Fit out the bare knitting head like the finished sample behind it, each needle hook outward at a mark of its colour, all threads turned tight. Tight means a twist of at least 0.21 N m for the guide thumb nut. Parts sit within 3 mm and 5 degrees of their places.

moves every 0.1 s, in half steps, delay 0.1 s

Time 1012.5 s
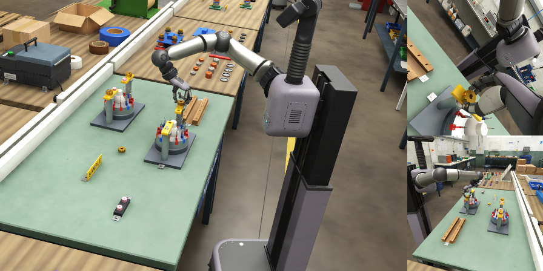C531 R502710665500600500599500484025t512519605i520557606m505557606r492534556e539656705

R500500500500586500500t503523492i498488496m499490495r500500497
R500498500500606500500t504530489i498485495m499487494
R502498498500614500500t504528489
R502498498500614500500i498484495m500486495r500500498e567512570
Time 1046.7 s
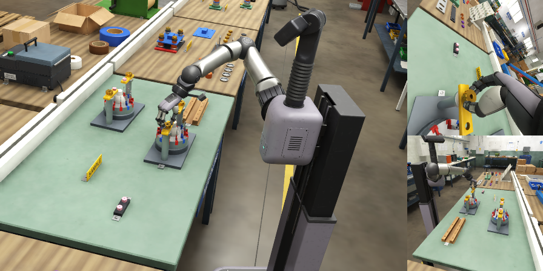C531 R492709614500600500416501446022t512522604i519557605m505557605r492535548e560652681

R500498498500612500500
R500498498500618502500
R500498498500622502500e443430413
R500498498500622502500
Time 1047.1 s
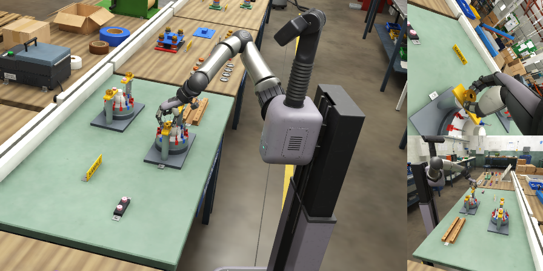C531 R492709614501600500401501513022t512522604i521557605m505557605r492536547e555643673

R500498498500622500500
R500498498500624500500
R500498498500624500500
R500498498502612500500
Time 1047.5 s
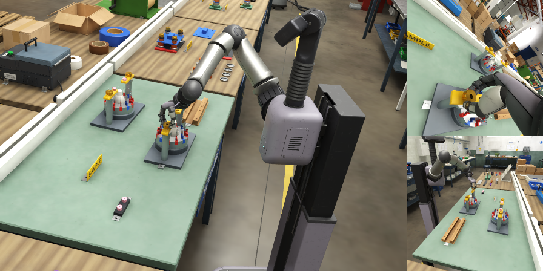C531 R492709614501600500438501579022t512522604i521557605m506557605r492536547e545633655

R500498498502574500500
hold
hold
hold
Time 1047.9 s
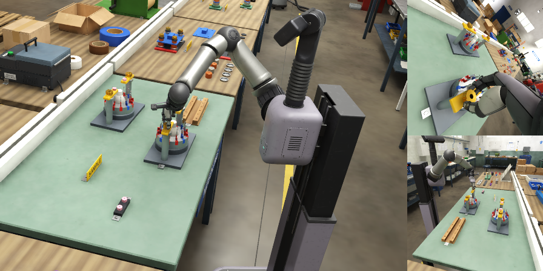C531 R492709614500600500476500597022t512522604i521557605m505557605r492536547e539631643

Rt505524491i498488496m499488495r500501500
Rt502512497i499494499m500494498
Rt500499500i500501500m501500500r500499500
R502498500500498502500t500498500i500502500m500502500r500499500
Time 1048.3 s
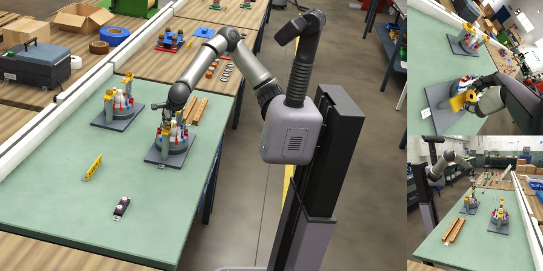C531 R492709614500600500476500597023t512521604i521557605m505557605r492536547e539631643

R502498498500488500500t500498500i500503500m500503500
R500498498500452500500t500497500i500504500m500504500e516502534
R500498498500412500500t500495500i500504500m500504500r500499502
R502498500500386500500t500496500r500499504
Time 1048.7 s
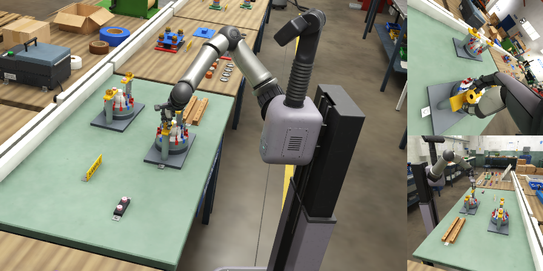C531 R491709614500600500459500591030t512518604i521561605m506561605r492535547e540631645

R504498500500376500500t500498500i499501500r500498505e557524603
R504498498500374500500r500499505
R502500498500374500500t501500500r500500504
R500500496500374500500r500500503
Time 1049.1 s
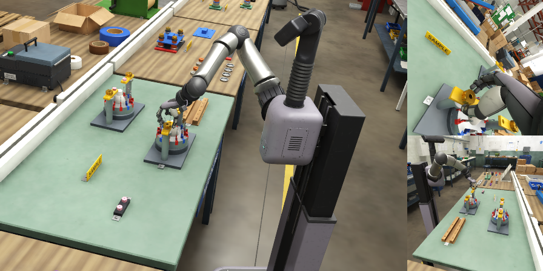C531 R492709614501600500407501536035t512515604i520563605m506563605r492533553e550635662

R500500496500376500500e551580586
R500498496500382502500r500500501
R500498500500388502500i500501500
R498498500500394502500e507562531
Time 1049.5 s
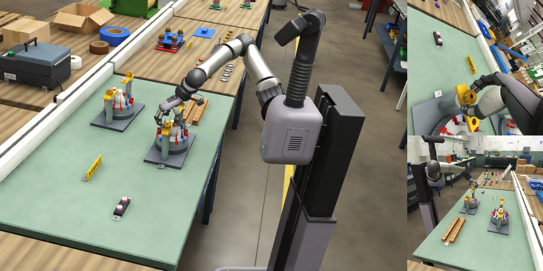C531 R492709614501600500408501462035t513515604i520563605m506563605r492534555e559648678

R498498498500394502500
R500500498500392500500
R500500498500386500500
R500498496500378500500
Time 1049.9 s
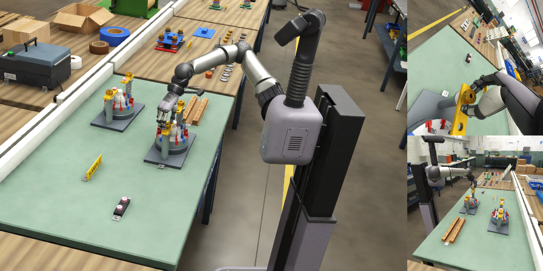C531 R492709614501600501451501413036t513515604i520563605m505563605r492534555e558657682

R500498496498374502500
R501498494498372502500
R502498496498372500500e419504437
R502498496500372500500
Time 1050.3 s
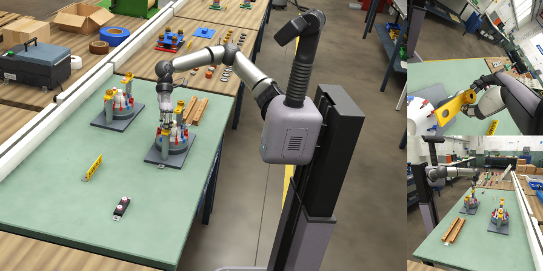C531 R491709614500600501528500404036t513515604i520563605m505563605r492534555e546657675

R502498496500374500500
R502498496500374500500
R502498498500374500500
R502498498500388500500
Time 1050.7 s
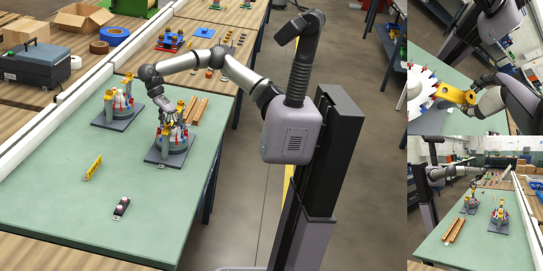C531 R491709614500600500588500453036t513515604i520563605m505563605r492534555e533657661

R502498498500428500500
R502498498500468500500
hold
hold
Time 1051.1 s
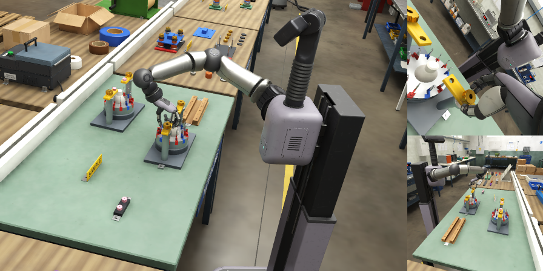C531 R491709614500600500600500494036t513515604i520563605m505563605r492534555e528657653

hold
Rt500505500i500496500m500495500
hold
R502498498500502500500i500496500m500495500
R502498498500504500500t500504500i500496500m500495500
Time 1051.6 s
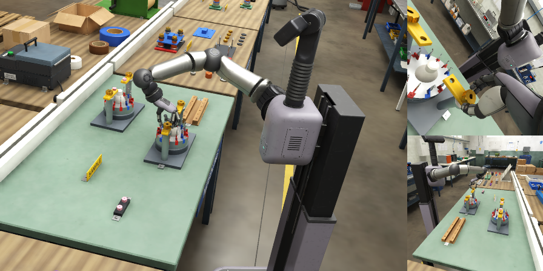C531 R491709614500600500600500494032t513517604i520562605m505561605r492534555e528657653

R502498498500512500500t500499500i500496500m500499500
R502498498500524500500i500496500
R502500498502558500500t500505499i500499500m500496499
R500500500502590500500t501516496i499494498m499491497r500500498
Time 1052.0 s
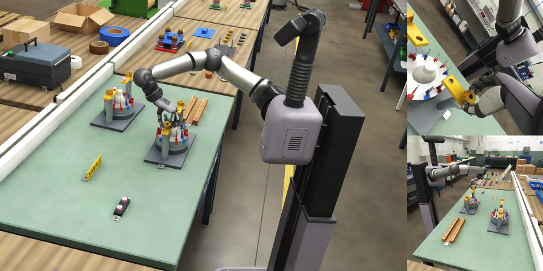C531 R492709614500600500599500486027t513518604i520557605m506558606r492534555e528657654

R500498498500612500500t502521494i499492497m499489496
R502498498500620500500t502520494i499491497m499489496r500500497
R502498498500622500500t503522493i499489497m500488495
R502498498500622500500t503524492i498488497m500486495r500500498
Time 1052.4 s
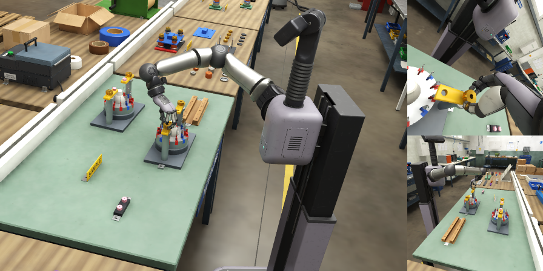C531 R491709614500600501572500430023t512522604i520557605m505557605r492534553e535656664

R502498498498622502500t503525491m500486494r500500498e581506571
R502498498498622502500i498488496r500500498
R502498498500622502500r500500498
R500498498500620500500
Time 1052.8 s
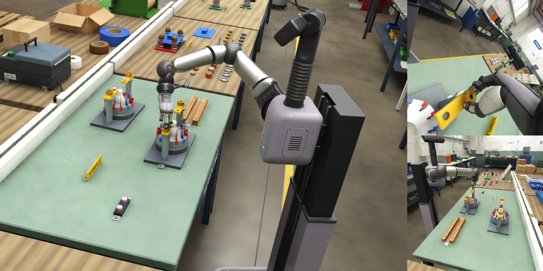C531 R492709614500600501502501400022t512522604i520557605m505557605r492534551e549656677

R500498498500614500500r500501498
R500498498498606502500
R500498498498602502500e529430479
R502498498498600500500e514430467
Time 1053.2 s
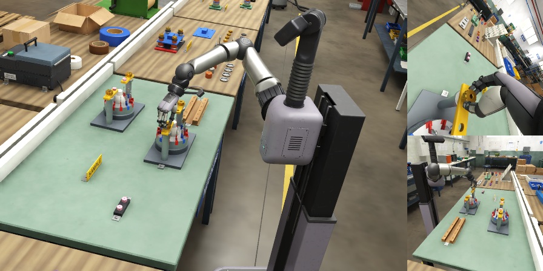C531 R491709614500600501435501424022t512522604i520556605m505557605r492534549e560651680

R502498498500600500500t504525491r500501499e493458471
R500498498500608500500e473474469
R500498498500616502500
R500498498500622502500e446446422
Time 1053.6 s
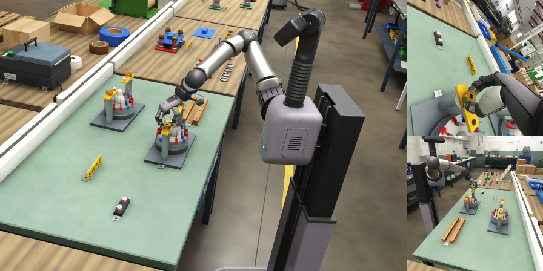C531 R492709614501600500405501469022t512522604i520556605m505557605r492535548e559642675

R500498498500624502500
R500498498500624500500
R500498498500622500500
R500498498500622500500
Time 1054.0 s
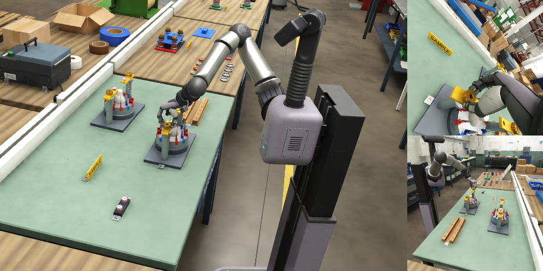C531 R492709614501600500414501552022t513522604i520556605m505556605r492536547e550632659

R500498498502622502500
R500498498502622502500e453506420
R500498498500622500500
R502498500500622500500
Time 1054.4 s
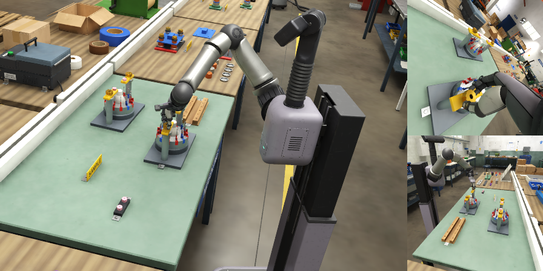C531 R492709614500600500475500597022t513522604i520556605m505556605r492536547e541629641

R502498500500610500500e474510441
R502498498500574500500
hold
hold
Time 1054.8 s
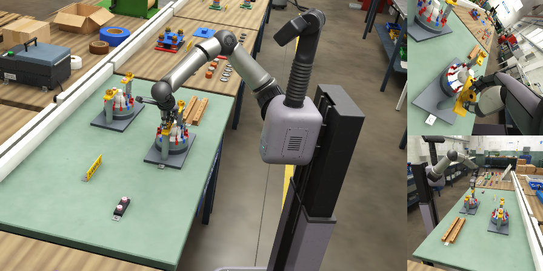C531 R491710614500600500541500591022t513522604i520556605m505556605r492536547e535631631

Rt502521493i498490498m499488496r500501499
Rt502517495i498492498m499490497
Rt501512497i499494499m500493498
Rt500504499i500498499m501498499r500499501e503494488
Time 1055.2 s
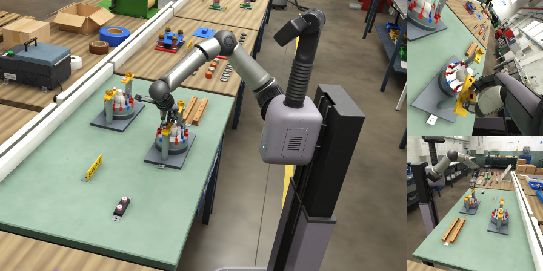C531 R491709614500600500545500589022t513522604i520557605m505557605r492536547e535631630

Rt500499500i501500500m501501500r500499501
R500498498502496500500t500498500i500502500m500502500e508490483
R500498498500484500500t500497500i500503500m500503500e510488487
R500498498500448500500t500496500i500505500m500504500
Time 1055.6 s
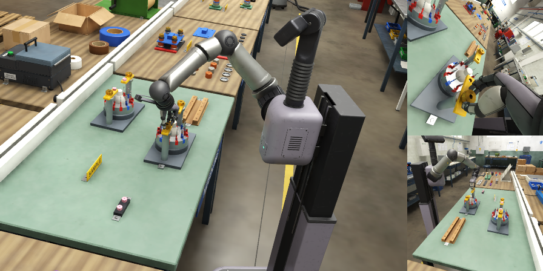C531 R492709614500600500544500590026t513519604i521558605m506558606r492536547e536630629

R502498498500410500500t500496500m500505500r500499504e534470518
R502498498500384502500i500502500m500503500r500498505
R504498500500376502500t499499500i499501500r500498505e545476563
R502498498500376500500r500499504e545486582
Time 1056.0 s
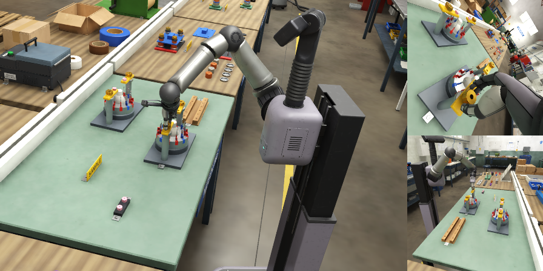C531 R491709614500600500498500600035t513515604i521562605m506563606r492534550e541626630

R502498498500376500500r500500503
R500498498500376500500e549504598
R502498498500376500500
R502498498500376500500r500500501
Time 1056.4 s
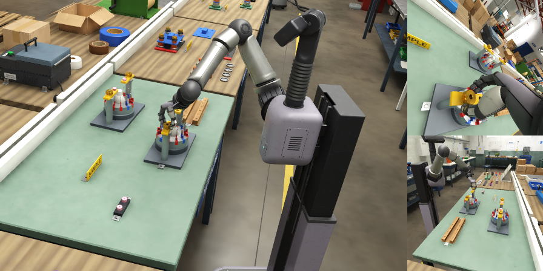C531 R491709614501600500427501569035t512515604i520563605m506563606r492534555e550624646

R502498498500378502500e550552610
R500498498500384502500
R500500498500390502500
R498500498500396502500
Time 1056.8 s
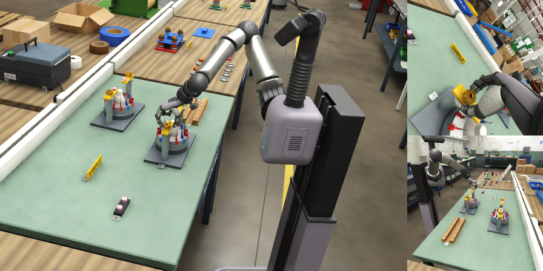C531 R492709614501600500400501499035t512515604i520563605m506563606r492534555e559631666

R498498498502402502500
R498498498502406502500
R500498498502402500500
R500500498500398500500
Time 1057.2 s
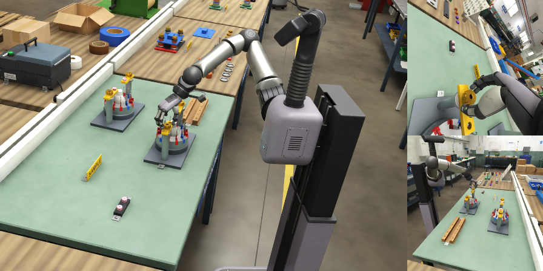C531 R492709614500600500420500440035t512515604i520563605m506563606r492534555e561643677

R500500498500390500500
R500500498500382500500
R500498496498376502500
R500498496498374502500
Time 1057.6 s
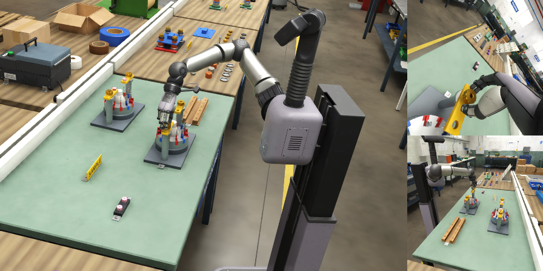C531 R491709614501600501466501406035t512515604i520563605m506563606r492534555e554654679

R502498496498374500500
R502498496500374500500
R502498496500374500500e426506425
R502498496500374500500
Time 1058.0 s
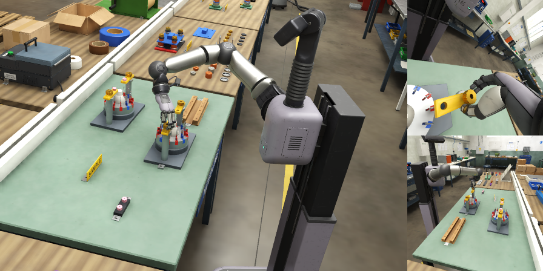C531 R491709614500600500551500414035t512515604i520563605m506563606r492534555e540655668

R502500498500376500500
R502498498500376500500
R502498498500402500500
R502498498500446500500
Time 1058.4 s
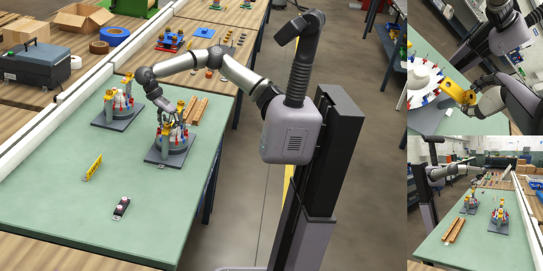C531 R491709614500600500597500477035t512515604i520563605m506563606r492534555e529656655

hold
R502498500
R502498498502500500500
hold
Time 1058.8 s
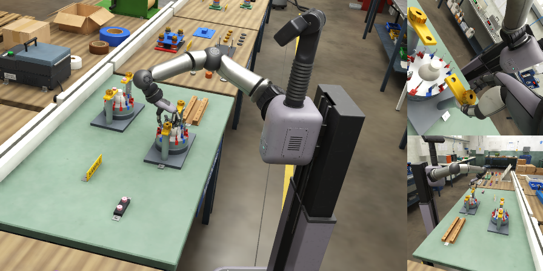C531 R491709614500600499600500500035t512515604i520563605m506563606r492534555e528655651

Rt500501500m500498499
Rt500505500i500496500m500494499
Rm500495500
Rt500505500i500496500m500496500
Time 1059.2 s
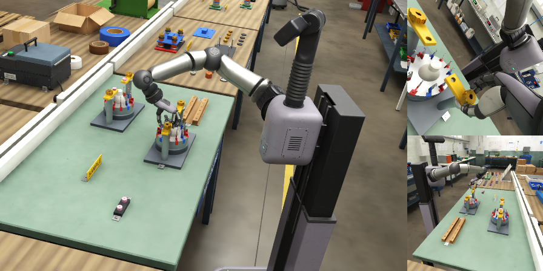C531 R491709614500600500600500500033t512516604i520562605m506561605r492534555e528655651

R502498498500502500500t500504500i500496500m500496500
R502498498500508500500t500499500i500496500m499500500
R502498498500516500500i500496500
R500500498500544500500t501507499i500498500m500496499
